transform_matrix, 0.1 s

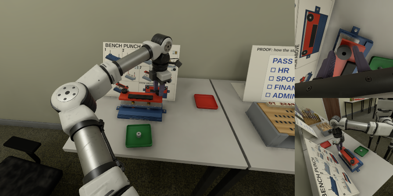R 789 -4 114, 1 0 -100, -84 -54 0, 39. Base. Head 5 40. Camera 255 7 515, 76 6 -64, 8 -100 0
matrix: 0.536 -0.844 0.005 0.789 -0.844 -0.536 -0.002 -0.004 0.005 -0.003 -1.000 0.114; gripper: 0.039
base: 0.000 0.000 0.000
head: 0.080 0.699

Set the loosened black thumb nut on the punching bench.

matrix: 0.034 -0.999 0.003 0.789 -0.999 -0.034 -0.005 -0.004 0.006 -0.003 -1.000 0.114
head: 0.079 0.699
